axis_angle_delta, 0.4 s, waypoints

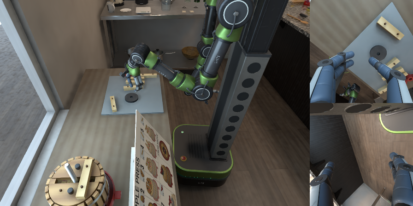R -72 -235 588, -75 -13 -64, 65 -7 -75, 126, tips 0 -75 146, 12 74 147, -12 74 147. L 489 143 950, -1 3 -100, 74 -67 -3, 34, tips 0 26 145, 12 -25 146, -12 -25 147. Base. Camera 310 998 1604, 6 -74 -67, -100 -7 0

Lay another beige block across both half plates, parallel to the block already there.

right thumb: 0.0 0.0 0.0; index: 0.0 0.0 0.0; middle: 0.0 0.0 0.0
left position: -4.0 -16.7 -3.6; rotation: -0.04 0.00 -1.00 23.1; gripper: 3.3; thumb: 0.0 -0.1 0.0; index: 0.0 0.0 0.0; middle: 0.0 0.0 0.0
base: 0.0 0.0 0.0
